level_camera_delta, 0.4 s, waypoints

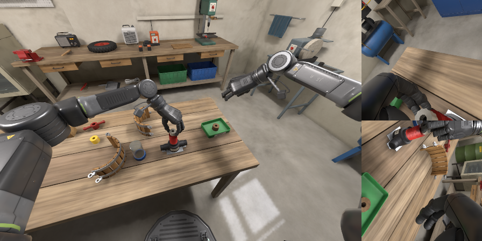R 261 347 509, 4 84 55, -97 15 -17, 50, tips 15 14 124, 24 79 125, 6 79 125, -10 40 66, -22 39 60. L -35 440 359, 0 100 0, -96 0 28, 23, tips 15 -27 124, 24 -64 126, 6 -65 126, -10 -43 56, -22 -42 51. Base. Head -4 42. Camera 585, 0 72 70, 100 0 0

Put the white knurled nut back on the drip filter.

R500500500500500500501t500500500i500500500m500500500r500500500l500501500 L500501499501617500485t501481494i498511497m500508497r500500500l501501501 B500500500
